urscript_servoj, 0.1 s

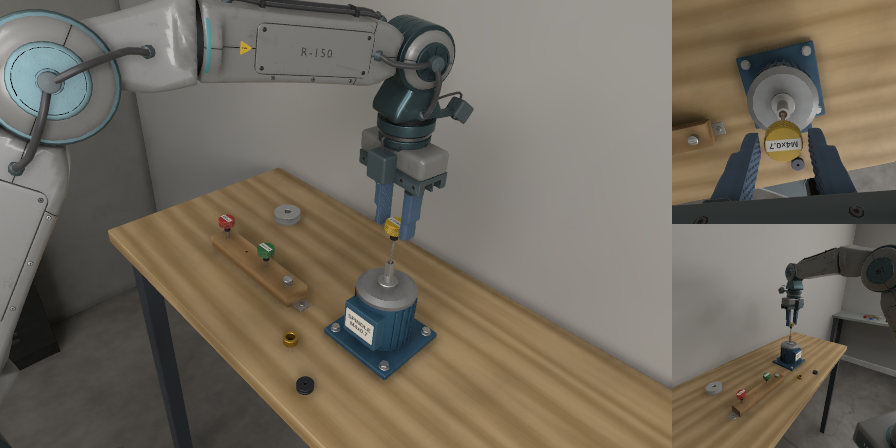R joints 46 26 -30 74 12 82 168, 286 -498 1079, 0 -3 -100, -88 -47 1, 38. Torso joints 429. Base. Camera -243 -315 1437, 82 -16 -55, -15 -99 5
servoj([0.8013, 0.4573, -0.5188, 1.2861, 0.2156, 1.4292, 2.9259])
rq_move(168)
set_torso([0.429])
set_base([0.000, 0.000, 0.0000])

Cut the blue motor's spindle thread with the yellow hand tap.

servoj([0.8303, 0.4598, -0.4763, 1.2800, 0.2025, 1.4320, 2.7199])
set_base([0.000, 0.000, 0.0002])
